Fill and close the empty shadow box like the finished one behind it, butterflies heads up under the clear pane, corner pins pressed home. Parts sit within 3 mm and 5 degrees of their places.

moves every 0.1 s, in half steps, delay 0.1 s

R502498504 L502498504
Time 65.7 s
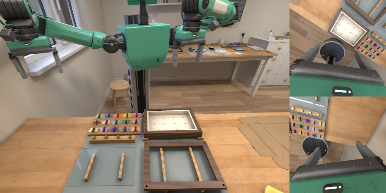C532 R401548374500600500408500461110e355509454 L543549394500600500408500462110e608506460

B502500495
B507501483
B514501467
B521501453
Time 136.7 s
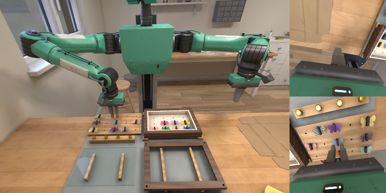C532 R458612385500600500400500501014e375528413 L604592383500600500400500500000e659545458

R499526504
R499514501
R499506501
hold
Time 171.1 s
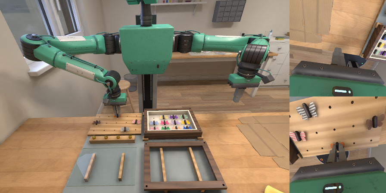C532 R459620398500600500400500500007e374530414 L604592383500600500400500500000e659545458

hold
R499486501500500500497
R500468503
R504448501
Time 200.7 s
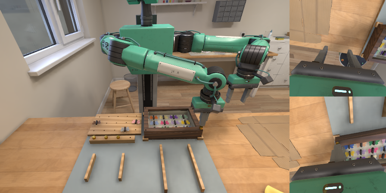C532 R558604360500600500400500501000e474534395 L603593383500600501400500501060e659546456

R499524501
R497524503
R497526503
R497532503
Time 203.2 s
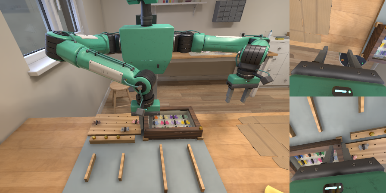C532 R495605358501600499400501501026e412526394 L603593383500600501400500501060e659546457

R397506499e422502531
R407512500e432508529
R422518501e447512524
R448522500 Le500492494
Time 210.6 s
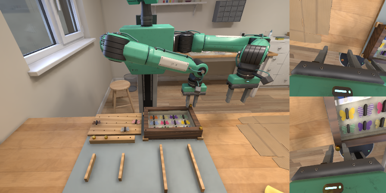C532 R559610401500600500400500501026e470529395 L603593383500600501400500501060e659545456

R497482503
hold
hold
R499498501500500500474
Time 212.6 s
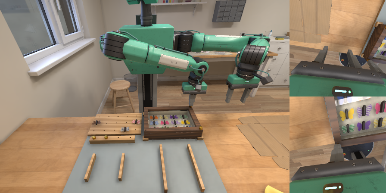C532 R559609401500600500400500501000e470528395 L603593383500600501400500501060e659545456

R467468491499500499526
R441480483
R421494470
R408502463
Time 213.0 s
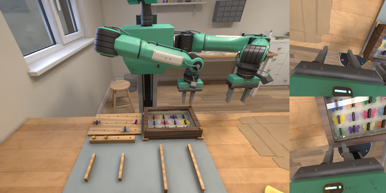C532 R550603398500600499400500501026e462524394 L603593383500600501400500501060e659545456

R404502462e412496489
R403502463e412492494
R403500463e414494498
R403500460
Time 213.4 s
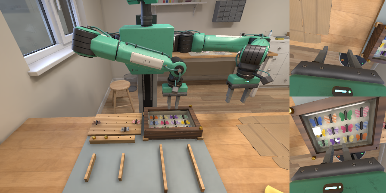C532 R529604389501600499400501501026e443522391 L603593383500600501400500501060e659545456

R403502460
R403502460
R404502462e418502514
R403502463e420500518
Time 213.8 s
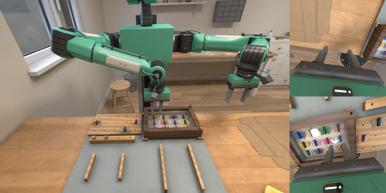C532 R508605380501600499400501501026e422523393 L603593383500600501400500501060e659545457

R403500463e423504521
R404500462e423508524
R404502462e430510525
R401502462e433510527
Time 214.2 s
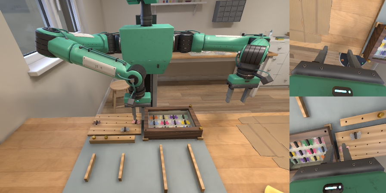C532 R487605371501600499400501501026e404523398 L603593383500600501400500501060e659545457

R401502462e432508532
R401502462e441508530
R406504463e444514530
R416512467e454518525
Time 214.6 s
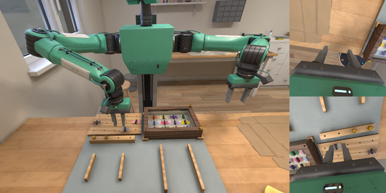C532 R466606363501600499400501501026e388524405 L603593383500600501400500501060e659545457

R427518472500498500500e464516521
R451520482e482512510
R474522492
R491514497
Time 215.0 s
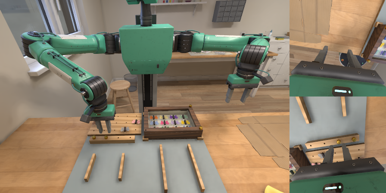C532 R452610357501600500400501500026e380527410 L603593383500600501400500501060e659545457

hold
hold
hold
R497508503
R497520503
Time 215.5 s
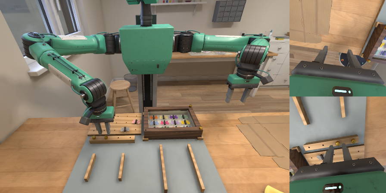C532 R452611357501600499400501500026e380528410 L603593383500600501400500501060e659545457

R499526501
R500524500
R500520503
R499514504
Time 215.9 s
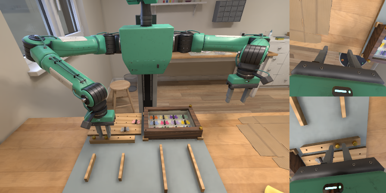C532 R452616357501600500400501500026e380531409 L603593383500600501400500501060e659545457

hold
R499500501
R499498501500500500474
hold
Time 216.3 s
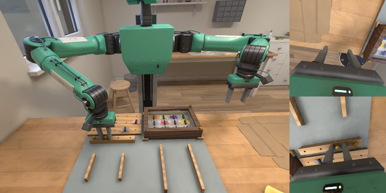C532 R452618357501600500400501500026e380532409 L603593383500600501400500501060e659545457

hold
hold
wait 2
R499490501
R499482501
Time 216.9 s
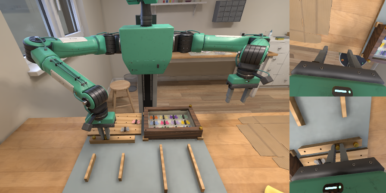C532 R452618357501600500400501500013e380532409 L603593383500600501400500501060e659545457

R499468501
R500456503e504474501
R506440508e500468506
R516434518e500472506
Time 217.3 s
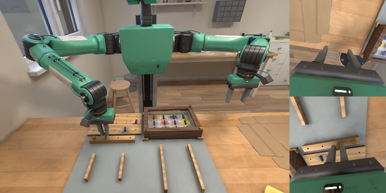C532 R452612357501600500400501500013e380529409 L603593383500600501400500501060e659545457

R538454541e510476498
R561478563
R574494576
R576500577
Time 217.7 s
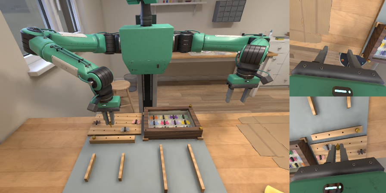C532 R460603365501600499400501500013e382523409 L603593383500600501400500501060e659545457

R576502577e547492473
R574502576e554490471
R574502576e557490471
R574502576
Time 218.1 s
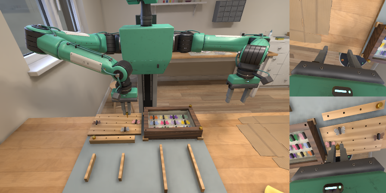C532 R477603382500600499400500500013e391521404 L603593383500600501400500501060e659545457

R569500573
R563500567
R548500551
R531500534
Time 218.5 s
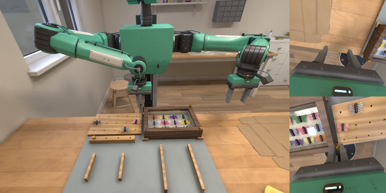C532 R493604397500600500400500500013e405519398 L603593383500600501400500501060e659545457

R515500517
hold
hold
hold
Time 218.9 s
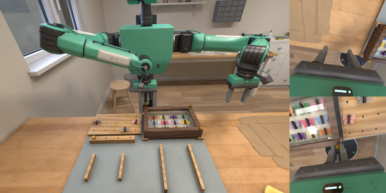C532 R497604401500600500400500500013e410519396 L603593383500600501400500501060e659545456

R497500503
R496504504
R497512503
R497518503e508506497
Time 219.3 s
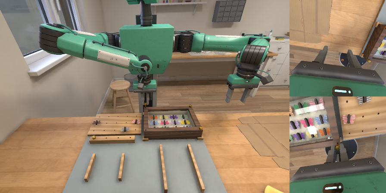C532 R497605402501600500400501500013e409520396 L603593383500600501400500501060e659545457

R500520503
R499520501
R497524503
R497524503
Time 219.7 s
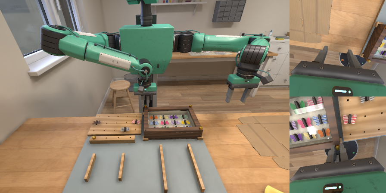C532 R497609402500600500400500500013e411521396 L603593383500600501400500501060e659545457

R497524503
R499526501
hold
hold
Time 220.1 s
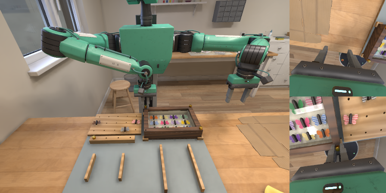C532 R497611402500600500400500500014e411523395 L603593383500600501400500501060e659545456

hold
R497506503
R497500503500502500513
R497498503
hold
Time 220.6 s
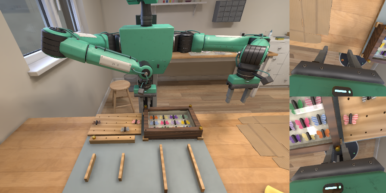C532 R497611402500600500400500501026e411523395 L603593383500600501400500501060e659545456

R499498501
R499494501
R499476501
R499458501
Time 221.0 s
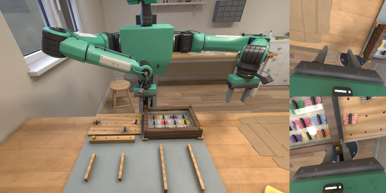C532 R497610402500600500400500501026e411523395 L603593383500600501400500501060e659545457

R499466501
R497484503
R499494501
hold
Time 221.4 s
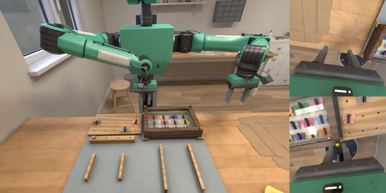C532 R497605402500600500400500501026e410519396 L603593383500600501400500501060e659545457

hold
R497498503500500500474
hold
hold
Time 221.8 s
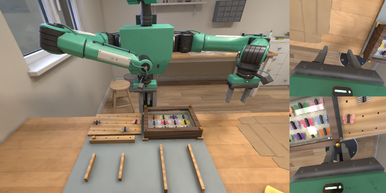C532 R497604402500600500400500501012e410519396 L603593383500600501400500501060e659545457

hold
R499502501
R499510501
R499518501e507508496
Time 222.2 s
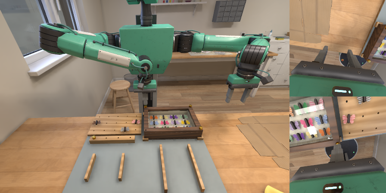C532 R497605402500600500400500501000e410519396 L603593383500600501400500501060e659545457

R499524501e507510496
R497524503
R497530503
R497536503
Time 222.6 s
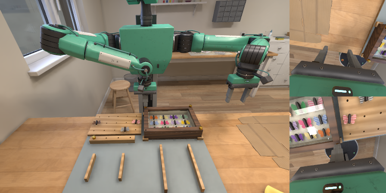C532 R497608402500600499400500501000e411520396 L603593383500600501400500501060e659545457

R497530503
hold
hold
R497504503
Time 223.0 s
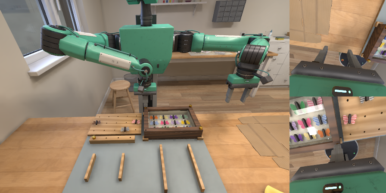C532 R497609402500600499400500501000e411521396 L603593383500600501400500501060e659545456

R496480502
R486468492
R470468483500500500526
R447484466e448492520
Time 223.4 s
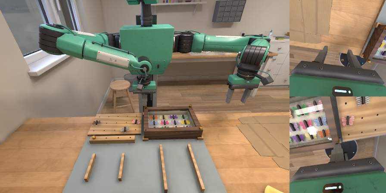C532 R496605400500600500400500501000e409520397 L603593383500600501400500501060e659545456

R428498448e431502526
R415504439e425510531
R413504438e429514532
R412504436e433514533
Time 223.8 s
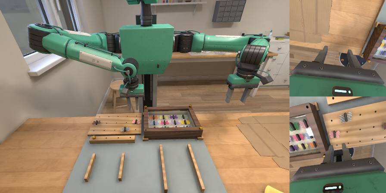C532 R480604388500600500400500501026e395520402 L603593383500600501400500501060e659545457

R412504436e442514533
R412502436e447514533
R412504436e451514531
R412504436e461512527
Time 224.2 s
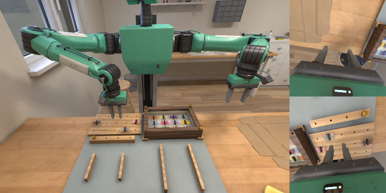C532 R461605374501600500400501501026e381523410 L603593383500600501400500501060e659545457

R413506438
R422512443
R432520453
R455522469
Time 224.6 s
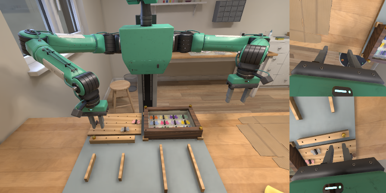C532 R443607361501600500400501501026e373526416 L603593383500600501400500501060e659545457

R476522485
R489514495
hold
hold
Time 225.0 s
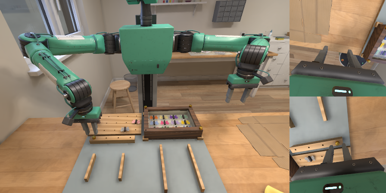C532 R438611357500600500400500501026e371529416 L603593383500600501400500501060e659545457

hold
R501498501
hold
R501498501
hold
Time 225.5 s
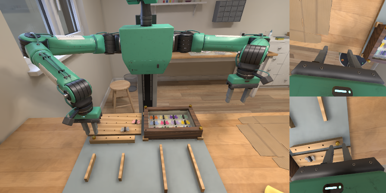C532 R438611357500600500400500501026e372529416 L603593383500600501400500501060e659545457

hold
hold
R500510503
R500520503
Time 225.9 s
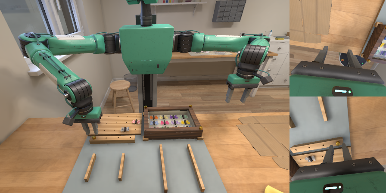C532 R438611357500600500400500501026e372529416 L603593383500600501400500501060e659545457

R499526501e507506493
R499526501
R499518501499498499500
R499512501
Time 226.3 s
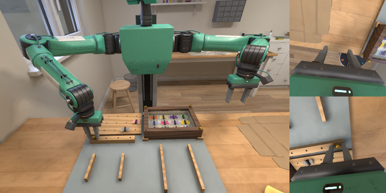C532 R439617357500600500400500501026e373531415 L603593383500600501400500501060e659545457

R497506503
hold
hold
R500498503500500500474
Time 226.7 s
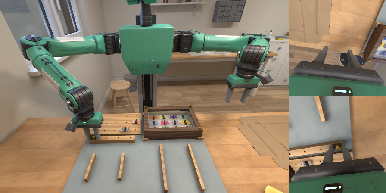C532 R438618357501600499400501500026e372532415 L603593383500600501400500501060e659545457

hold
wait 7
R497498503
hold
hold
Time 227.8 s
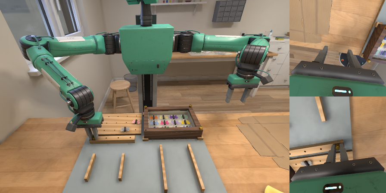C532 R438618357501600500400501500013e372532415 L603593383500600501400500501060e659545457

hold
R499492501
R499482501
R499468501
R499456501
